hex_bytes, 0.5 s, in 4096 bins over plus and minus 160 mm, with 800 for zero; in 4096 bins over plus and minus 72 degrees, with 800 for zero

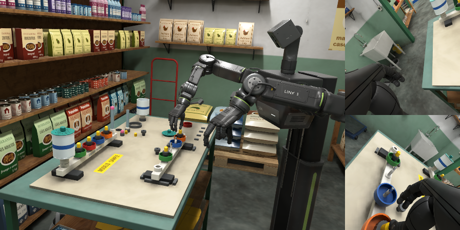R 48 463 1380, -1 100 0, -61 0 -79, 29, tips 14 19 103, 20 61 105, 5 61 105, -8 34 55, -18 33 50. L 160 332 873, -1 100 0, 91 1 42, 69, tips 13 2 105, 20 -80 105, 5 -80 105, -8 -33 55, -18 -33 50. Base. Camera 598, 1 28 96, 100 -5 0

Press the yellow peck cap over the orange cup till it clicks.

82481172780080080086780282F8108008008008008008008008008008008008008047FA80380080080024D800800800800800800800800800800800800800800800800800800
